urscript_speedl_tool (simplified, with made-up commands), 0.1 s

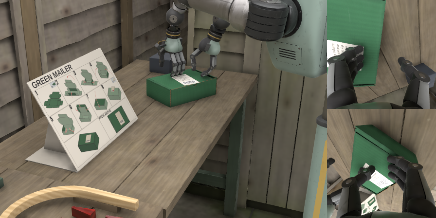R 160 600 1846, -36 93 0, 88 34 -34, 29, tips 0 -24 145, 23 21 146, 0 23 147, -23 23 146. L 28 600 1870, -10 99 11, -63 -15 76, 82, tips 0 50 145, 23 -49 147, 0 -50 146, -23 -53 146. Base. Camera 702, 0 39 92, 100 -1 0

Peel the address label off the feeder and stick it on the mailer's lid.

right: speedl(in_tool([0.002, 0.004, 0.002, 0.00, 0.00, 0.00]), a=5)
right: rq_move(195)
right: set_thumb([0.000, 0.000, 0.000])
right: set_index([0.000, 0.000, 0.000])
right: set_middle([0.000, 0.000, 0.000])
right: set_ring([0.000, 0.000, 0.000])
left: speedl(in_tool([0.013, 0.027, 0.004, 0.02, 0.00, -0.14]), a=5)
left: rq_move(122)
left: set_thumb([0.000, 0.000, 0.000])
left: set_index([0.000, 0.000, 0.000])
left: set_middle([0.000, 0.011, 0.001])
left: set_ring([0.000, 0.000, 0.000])
set_base([0.000, 0.000, 0.00])
